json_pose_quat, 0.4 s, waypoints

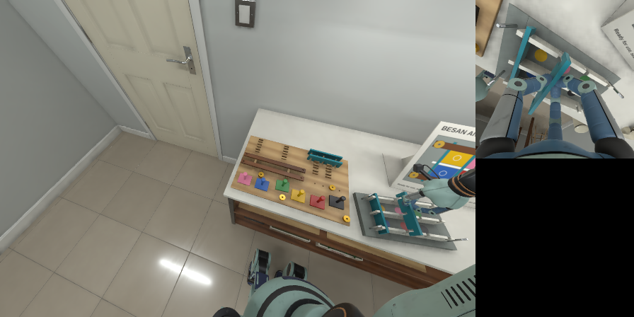R 404 -297 906, -1 0 -100, 19 -98 0, 3, tips 0 -13 146, 5 5 144, -6 5 144. Base. Head 19 58. Camera 40 233 1473, 51 18 -84, 33 -94 0
{"arm": {"position": [0.404, -0.297, 0.906], "rotation": [0.001, -0.996, -0.094, 0.003], "gripper": 0.003, "thumb": [0.000, -0.013, 0.146], "index": [0.005, 0.005, 0.144], "middle": [-0.006, 0.005, 0.144]}, "base": [0.000, 0.000, 0.000], "head": [0.337, 1.004]}

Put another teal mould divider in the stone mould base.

{"arm": {"position": [0.405, -0.296, 0.859], "rotation": [0.010, -0.995, -0.101, 0.018], "gripper": 0.015, "thumb": [0.000, 0.009, 0.132], "index": [-0.018, -0.010, 0.125], "middle": [0.015, -0.009, 0.127]}}
